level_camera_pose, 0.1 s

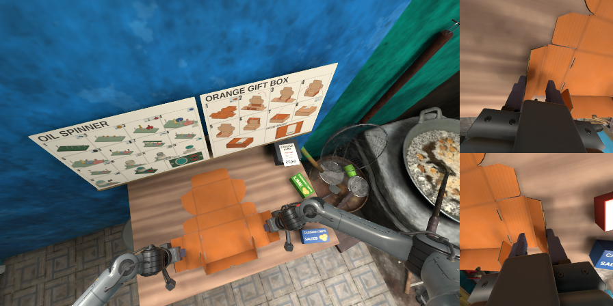R 178 928 71, -17 98 -5, 95 18 27, 40. L -213 927 -38, 17 98 6, 95 -18 27, 41. Base. Head -12 66. Camera 1842, 0 91 41, 100 0 0
R544732268483598495595518527040 L447732240517598506595482527041 B500500500 E500500

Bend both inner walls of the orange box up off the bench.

R538725266481598494594520527037 L454725242519598506594481527038
